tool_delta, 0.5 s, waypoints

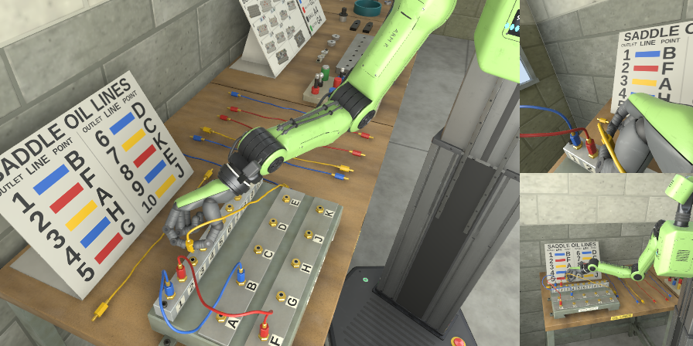R -112 578 452, -11 74 -66, -99 0 17, 3, tips 18 34 106, 19 58 108, 6 46 63, -10 43 56. Base. Camera 706, 2 65 76, 100 -3 0

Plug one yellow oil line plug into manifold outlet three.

R500499504497522498497t501511495i502490495m500500499r500500499 B500500500
